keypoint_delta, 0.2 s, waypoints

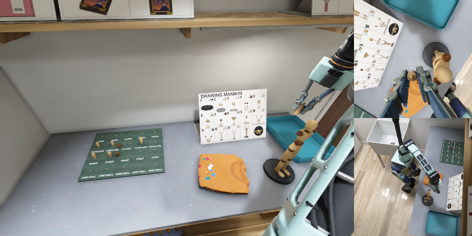R 487 349 500, -4 98 18, 75 15 -65, 18. Base. Head 3 39. Camera 1492, 0 63 78, 100 0 0

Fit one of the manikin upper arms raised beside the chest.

R549487490514503485486497507 B500500500 E501500
